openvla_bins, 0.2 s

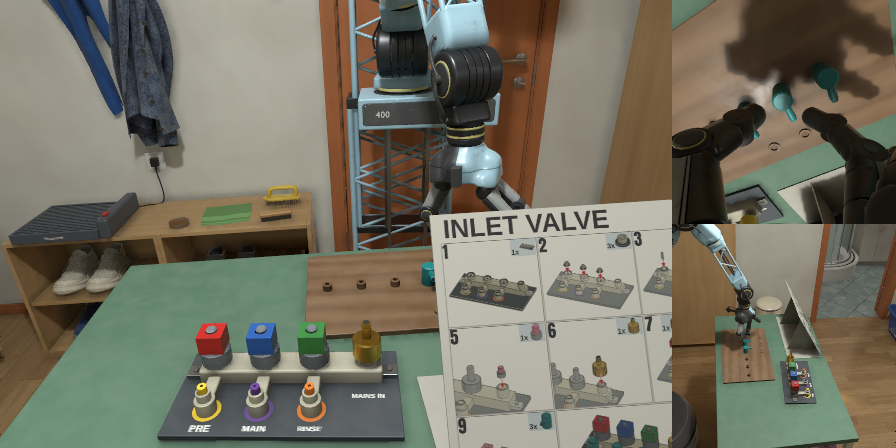R 227 29 785, 11 92 39, 88 10 -47, 38, tips 0 -31 176, 30 124 157, 0 30 178, -30 125 157. Base. Camera 458, -6 -91 -42

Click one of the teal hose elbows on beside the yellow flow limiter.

128 137 132 128 128 128 64 128 128 128 128 128 128 128 128 128 128 128 128 128 128 128
